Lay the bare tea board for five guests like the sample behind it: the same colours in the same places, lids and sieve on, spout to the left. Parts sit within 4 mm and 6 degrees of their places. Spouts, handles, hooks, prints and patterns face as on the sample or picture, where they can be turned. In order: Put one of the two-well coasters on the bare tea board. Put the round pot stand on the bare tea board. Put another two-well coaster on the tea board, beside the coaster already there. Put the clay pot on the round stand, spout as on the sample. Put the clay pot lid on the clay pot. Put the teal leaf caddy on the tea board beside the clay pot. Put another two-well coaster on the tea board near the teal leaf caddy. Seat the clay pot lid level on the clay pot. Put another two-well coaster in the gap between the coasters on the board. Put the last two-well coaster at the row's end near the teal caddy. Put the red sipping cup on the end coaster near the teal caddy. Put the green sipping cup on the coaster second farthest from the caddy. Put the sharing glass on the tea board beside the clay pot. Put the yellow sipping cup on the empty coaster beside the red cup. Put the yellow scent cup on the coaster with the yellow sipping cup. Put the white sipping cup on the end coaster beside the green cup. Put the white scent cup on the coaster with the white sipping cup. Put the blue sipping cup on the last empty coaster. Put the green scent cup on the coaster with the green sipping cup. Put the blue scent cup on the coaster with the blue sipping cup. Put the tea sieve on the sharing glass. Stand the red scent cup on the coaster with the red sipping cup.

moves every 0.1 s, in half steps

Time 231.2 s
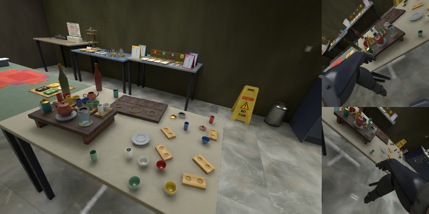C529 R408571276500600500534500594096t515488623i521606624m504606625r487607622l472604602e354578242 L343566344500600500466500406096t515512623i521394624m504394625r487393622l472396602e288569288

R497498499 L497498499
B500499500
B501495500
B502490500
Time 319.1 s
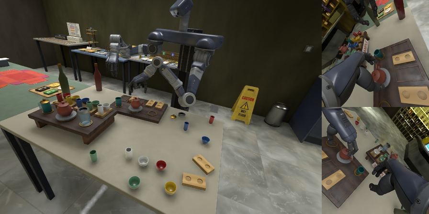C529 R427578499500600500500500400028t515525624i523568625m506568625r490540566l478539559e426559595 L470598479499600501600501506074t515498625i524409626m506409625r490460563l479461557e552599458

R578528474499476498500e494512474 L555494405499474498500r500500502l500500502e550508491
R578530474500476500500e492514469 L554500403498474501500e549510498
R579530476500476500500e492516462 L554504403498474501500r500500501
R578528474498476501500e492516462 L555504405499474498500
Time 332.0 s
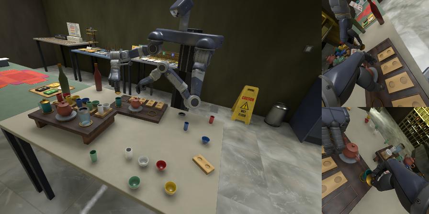C529 R432603486500600500512500401003t515538624i523557625m506555625r490543556l478542551e425565588 L482604486500600500598500483074t515498625i524409626m506409625r490460562l479461557e562605464

R514508464 L562478411500484500500r500500502l500500502
R510512477498502501500 L563486409499484498500r500500502l500500502e545504500
R506512487 L561492409499486498500r500500502e544504502
R504506494 L561500409500484500500r500500502e540506510
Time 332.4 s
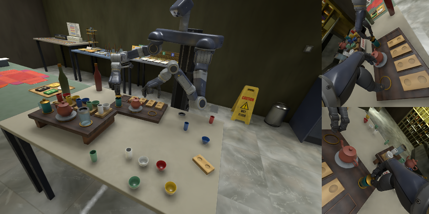C529 R434606480500600500511500401003t515538624i523557625m506555625r490543556l478542551e424566582 L493601468500600500600501493075t515498625i524409626m506409625r490460564l478461559e572606465

L562504411500484500500e537506513
L561506409499484498500
R501498502 L561510409499484498500
L561514409499484498500
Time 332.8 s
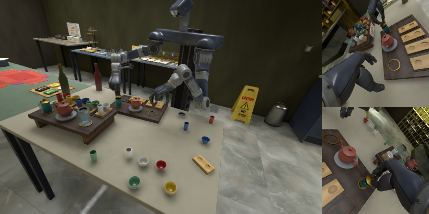C529 R434606480500600500511500401003t515538624i523557625m506555625r490543556l478542551e424567582 L508602445500600500600500507075t515498625i524409626m506409625r490460566l478461559e580607468

L560514412500484500500
L560514412498484501500
L562516411497484499500
L561518409499484498500
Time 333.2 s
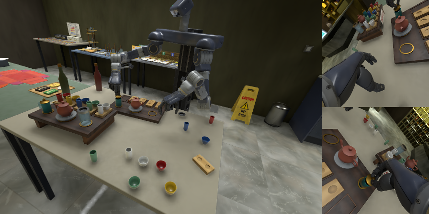C529 R434606480500600500511500401003t515538624i523557625m506555625r490543556l478542551e424567582 L522606425500600500598500519075t515498625i524409626m506409625r490460566l478461559e584607469

L559518410500484500500
L558518413500484500500e522486480
L560518412498484501500e524482478
L560520412497484499500
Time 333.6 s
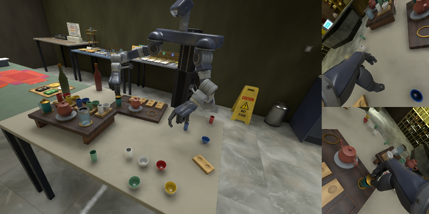C529 R434606480500600500511500401003t515538624i523557625m506555625r490543556l478542551e424567582 L535610405499600501595500531075t515498625i524409626m506409625r490460566l478461559e589604465

L560520412499484498500
L558522413500484500500
L559524415498484501500
L559526415497484499500
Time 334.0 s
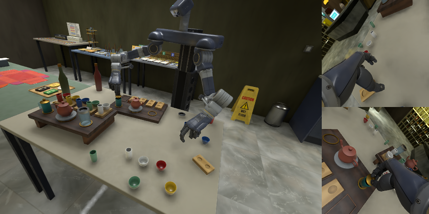C529 R434606480500600500511500401003t515538624i523557625m506555625r490543556l478542551e424567582 L548615385499600501591500542075t515498625i524409626m506409625r490460566l478461559e592599458

L557526415497484499500
L550530425498484501500
L542532436498486501500
L528532457497492499500
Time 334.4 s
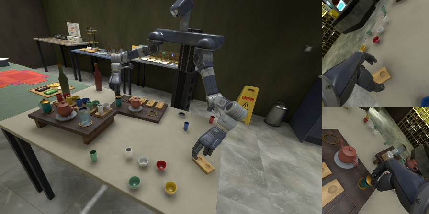C529 R434606479500600500511500401003t515538624i523557625m506555625r490543556l478542551e424567582 L559622368499600501585500553075t515498625i524409626m506409625r490460566l478461559e593593451

L516530476497496499500
L508518493
L502504499500498500500
hold
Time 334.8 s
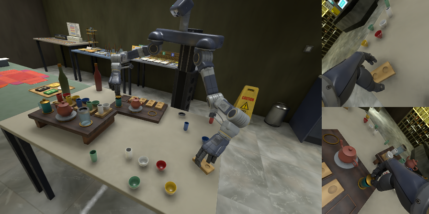C529 R434606480500600500511500401003t515538624i523557625m506555625r490543556l478542551e424567582 L561627364500600500584500554075t515498625i524409626m506409625r490460566l478461559e593593450

hold
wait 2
L500498504
R499500503 L498498505
hold
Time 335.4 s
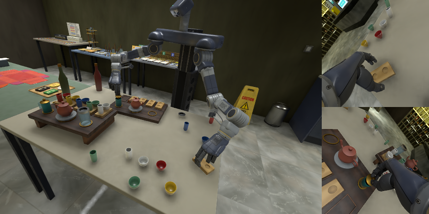C529 R434606480500600500511500401003t515538624i523557625m506555625r490543556l478542551e424567582 L561627365500600500584500555075t515498625i524409626m506409625r490460566l478461559e593593450

hold
hold
R500502504497500497500 L501514502498500501500t500492500i500507500m500508500
R498504505493500494500 L501528502497500503500t500489500i500510500m500512500
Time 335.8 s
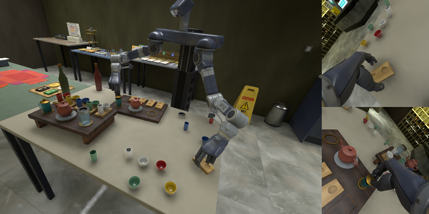C529 R434607480501600499511499401003t515538624i523557625m506555625r490543556l478542551e424567583 L561628365499600500584500555071t515496625i524410626m506411625r490460566l478461559e592593451

R498508505494500496500 L501526502t500489500i500510500m500512500e503506507
R499510503 L501516502t500490500i500511500m500511500
R501514502 Lt500491500i500504500m500505500
R501514502 Lt500503500i500506500m501500500
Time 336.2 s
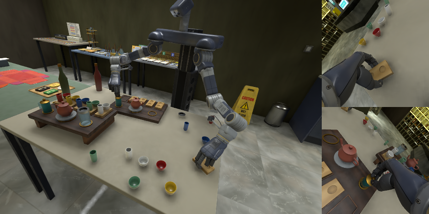C529 R434609480503600496511496401003t515538624i523557625m506555625r490543556l478542551e426570585 L561632365498600499584502555047t515485625i524423626m506423626r490460566l478461559e593594452

Lt500498499i500502499m500503499
Lt501491499i499505499m500506498r500500497l501500498
Lt501484498i499505499m500507498
Lr500500497l501500497
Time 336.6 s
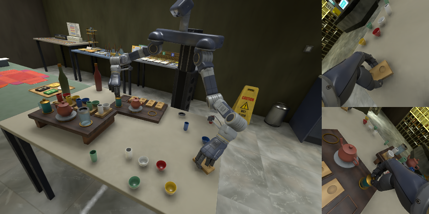C529 R434610480503600496511496401003t515538624i523557625m506555625r490543556l478542551e426571585 L561632365498600499584502555046t515485624i524424625m506424625r490460563l479461557e593594452

R501504502t500511496i499493497 Lt501485498i500507499m500508499r500500497
R501512502e500500500 Lr500500497l500500498
R501522504e503504501 Lr500500497l500500498
R500524504 Li499507499r500500497l500500498
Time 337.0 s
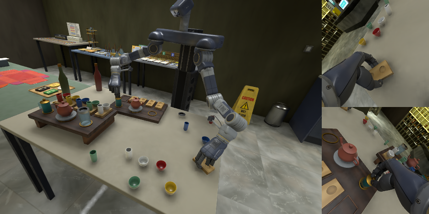C529 R434611480502600495511495401003t515538624i524556624m506554624r490543556l478542551e426571585 L561632365498600499584502555046t515485624i524425625m507425626r491460560l479461555e593594452

R500526504t501514495i499495499
R500528504 Lr500499498l500499498
R500526504
R500512504
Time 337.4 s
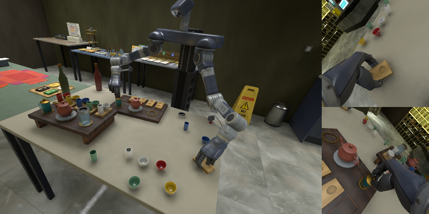C529 R434611480502600495511495401002t515538624i524557625m506555624r490543556l478542551e427571585 L561632365498600499584502555045t515485624i524425625m507425626r491459558l479460552e593594452

R500498504 Lr499499499l500499499
R501492504
R501490504
R501490504 Lt500485498r500499499l500499499
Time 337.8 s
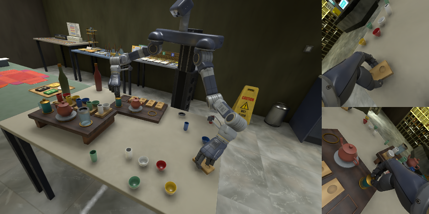C529 R434610480503600496511496401003t515539624i524557625m506555625r490543556l478542551e426570585 L561632365498600499584502555045t515485624i524425625m507425626r490459557l478459552e593594452

hold
R501496502
hold
hold
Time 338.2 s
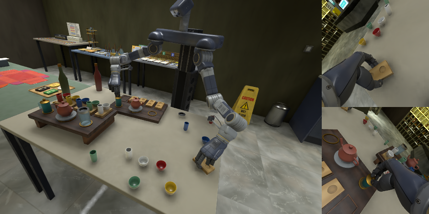C529 R434609480503600496511496401003t515539624i524557625m506555625r490543556l478542551e426570585 L561632365498600499584502555045t515485624i524425625m507425626r490458556l478458551e593594452

R501502502
R501506502
R501506502
hold
hold
